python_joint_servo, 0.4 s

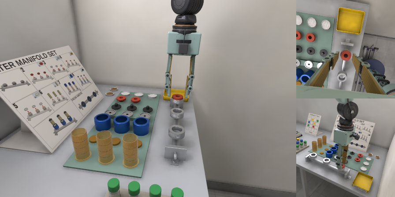R joints 40 39 117 0 24 49, 550 -429 105, 0 0 -100, -100 -1 0, 60. Torso joints 147. Camera 581 267 389, 13 -90 -43, -99 -15 2
arm.servo_j([0.691, 0.675, 2.048, 0.007, 0.416, 0.863])
arm.gripper.move(0.060)
torso.move(0.147)

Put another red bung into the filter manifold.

arm.servo_j([0.652, 0.708, 1.892, 0.005, 0.539, 0.904])
